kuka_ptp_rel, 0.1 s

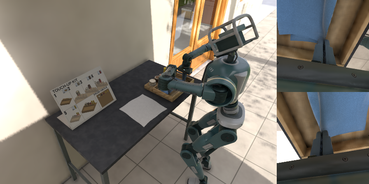R joints 76 71 -90 130 -102 83 -13, 333 -270 50, 0 0 -100, 95 -30 0, 2. L joints 89 5 -102 92 89 -78 159, 398 -55 49, 1 0 -100, -95 31 -1, 3. Torso joints 374. Base. Camera 88 1220 1014, 33 -72 -60, -91 -41 -1

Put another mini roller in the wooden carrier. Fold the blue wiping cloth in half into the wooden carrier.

R: PTP_REL {A1 -0.85, A2 0.30, A3 -0.55, A4 0.77, A5 -1.22, A6 -0.69, A7 0.68}
R: GRIP(3.1)
L: PTP_REL {A1 -0.50, A2 0.19, A3 -0.49, A4 1.00, A5 -0.81, A6 0.43, A7 0.99}
L: GRIP(5.0)
